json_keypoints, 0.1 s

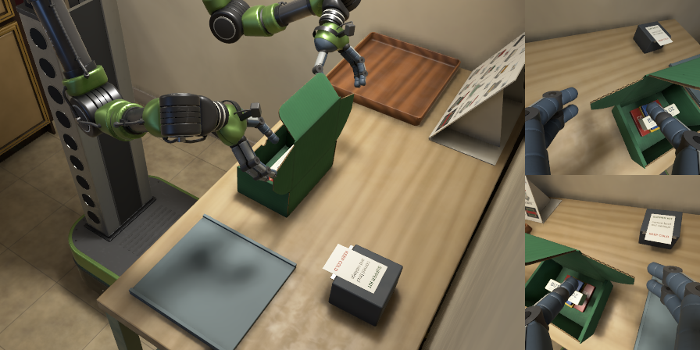R 647 -160 1088, 61 36 -70, 43 -90 -9, 85, tips 0 -52 145, 12 50 147, -12 50 146. L 656 162 1088, 59 -40 -70, -48 -87 9, 84, tips 0 51 146, 12 -50 146, -12 -50 146. Base. Camera 1058 -853 1830, -37 60 -70, 84 55 3
{"right": {"points": [573.1, -202.8, 1172.5, 624.3, -112.7, 1092.5, 669.0, -206.9, 1083.5], "thumb": [0.0, -51.6, 145.5], "index": [11.5, 50.4, 146.6], "middle": [-11.5, 50.0, 146.5]}, "left": {"points": [584.7, 209.8, 1172.1, 630.4, 116.5, 1092.5, 680.6, 207.5, 1083.1], "thumb": [0.0, 51.4, 145.8], "index": [11.5, -50.1, 146.4], "middle": [-11.5, -50.1, 146.4]}, "base": [0.0, 0.0, 0.000]}

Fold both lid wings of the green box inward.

{"right": {"points": [587.8, -192.6, 1155.6, 641.0, -106.4, 1075.2, 682.0, -193.0, 1067.0], "thumb": [0.0, -46.7, 145.5], "index": [11.5, 45.5, 146.6], "middle": [-11.5, 45.1, 146.5]}, "left": {"points": [599.2, 198.8, 1155.3, 646.8, 108.9, 1075.4, 693.3, 193.3, 1066.7], "thumb": [0.0, 47.5, 145.9], "index": [11.5, -45.2, 146.4], "middle": [-11.5, -45.2, 146.4]}, "base": [0.0, 0.1, 0.000]}
